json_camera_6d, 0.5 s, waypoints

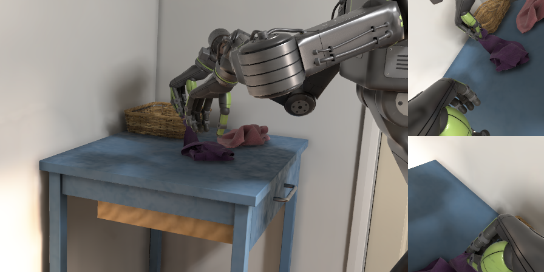R -59 -66 1536, -1 98 19, -96 -6 28, 0, tips 15 37 124, 21 49 125, 4 49 126, -12 47 122, -28 49 109. L 18 -16 1272, -7 98 21, 58 21 -78, 42, tips 15 -18 124, 21 -75 125, 4 -76 125, -12 -76 122, -27 -78 109. Base. Camera 1174, 6 -98 -21
{"right": {"position": [-0.059, -0.066, 1.536], "rotation": [-0.285, 0.180, -0.942, -0.959, -0.064, 0.278], "gripper": 0.000, "thumb": [0.015, 0.037, 0.124], "index": [0.021, 0.049, 0.125], "middle": [0.004, 0.049, 0.126], "ring": [-0.012, 0.047, 0.122], "little": [-0.028, 0.049, 0.109]}, "left": {"position": [0.018, -0.016, 1.272], "rotation": [0.809, -0.072, 0.583, 0.584, 0.209, -0.785], "gripper": 0.042, "thumb": [0.015, -0.018, 0.124], "index": [0.021, -0.075, 0.125], "middle": [0.004, -0.076, 0.125], "ring": [-0.012, -0.076, 0.122], "little": [-0.027, -0.078, 0.109]}, "base": [0.000, 0.000, 0.000]}

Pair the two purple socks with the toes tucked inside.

{"right": {"position": [0.007, -0.028, 1.488], "rotation": [-0.492, 0.155, -0.857, -0.870, -0.054, 0.490], "gripper": 0.000, "thumb": [0.022, 0.081, 0.097], "index": [0.018, 0.023, 0.111], "middle": [0.005, 0.036, 0.118], "ring": [-0.012, 0.047, 0.122], "little": [-0.028, 0.049, 0.109]}, "left": {"position": [0.018, -0.016, 1.270], "rotation": [0.809, -0.072, 0.583, 0.584, 0.209, -0.784], "gripper": 0.042, "thumb": [0.015, -0.018, 0.124], "index": [0.021, -0.075, 0.125], "middle": [0.004, -0.076, 0.125], "ring": [-0.012, -0.076, 0.122], "little": [-0.027, -0.078, 0.109]}, "base": [0.000, 0.000, 0.000]}
